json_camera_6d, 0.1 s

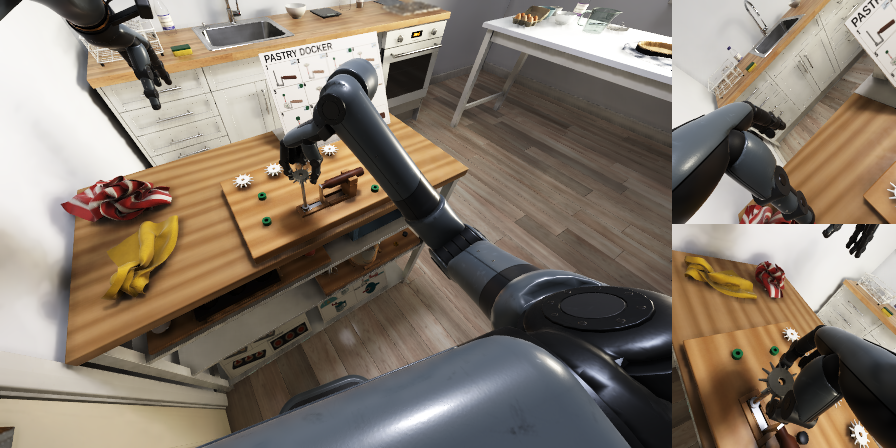R -78 -113 563, -2 70 71, -91 -32 28, 22, tips 16 18 124, 26 69 125, 6 44 68, -13 41 60. L -386 -290 534, 0 61 79, 31 75 -58, 96, tips 17 13 122, 29 -106 123, 6 -107 125, -18 -107 121. Camera 523, 0 -61 -79
{"right": {"position": [-0.078, -0.113, 0.563], "rotation": [-0.423, 0.637, -0.644, -0.906, -0.315, 0.282], "gripper": 0.022, "thumb": [0.016, 0.018, 0.124], "index": [0.026, 0.069, 0.125], "middle": [0.006, 0.044, 0.068], "ring": [-0.013, 0.041, 0.060]}, "left": {"position": [-0.386, -0.290, 0.534], "rotation": [0.951, -0.243, 0.189, 0.308, 0.751, -0.585], "gripper": 0.096, "thumb": [0.017, 0.013, 0.122], "index": [0.029, -0.106, 0.123], "middle": [0.006, -0.107, 0.125], "ring": [-0.018, -0.107, 0.121]}}

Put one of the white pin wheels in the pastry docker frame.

{"right": {"position": [-0.079, -0.110, 0.569], "rotation": [-0.423, 0.637, -0.645, -0.906, -0.316, 0.282], "gripper": 0.006, "thumb": [0.017, 0.023, 0.123], "index": [0.025, 0.065, 0.124], "middle": [0.006, 0.044, 0.067], "ring": [-0.014, 0.042, 0.060]}, "left": {"position": [-0.386, -0.290, 0.534], "rotation": [0.952, -0.243, 0.189, 0.307, 0.751, -0.584], "gripper": 0.096, "thumb": [0.017, 0.013, 0.122], "index": [0.029, -0.106, 0.124], "middle": [0.006, -0.107, 0.125], "ring": [-0.018, -0.107, 0.121]}}
